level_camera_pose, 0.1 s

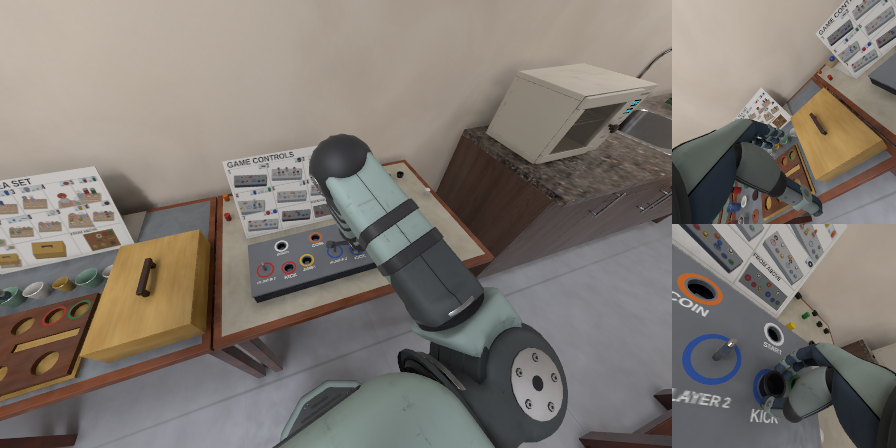R 73 638 448, 1 100 0, 18 0 98, 32, tips 13 16 104, 21 61 106, 5 61 105, -9 36 47. L -477 323 92, -1 100 0, 50 1 -87, 81, tips 13 10 103, 18 -89 104, 3 -89 105, -11 -90 102. Base. Head -30 49. Camera 1518, 0 76 65, 100 0 0
R518659362501600500518500598032t500500500i500500500m500500500r500500500 L381581273499600500550501413081t500500500i500500500m500500500r500500500 B500500500 E500500

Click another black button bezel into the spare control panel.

R518658362501600500518500598040t500496500i500504500m500504500
